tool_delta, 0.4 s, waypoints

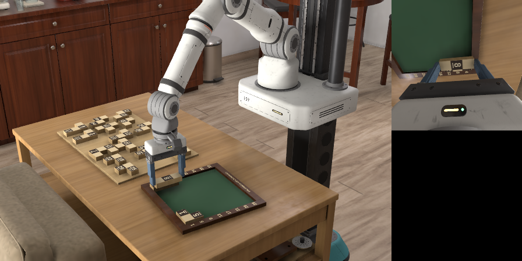R -95 783 1337, 0 100 1, -87 1 -49, 82. Base. Camera 835, -1 43 90, 100 2 0

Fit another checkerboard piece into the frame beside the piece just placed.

R507498504500501500491 B500500500
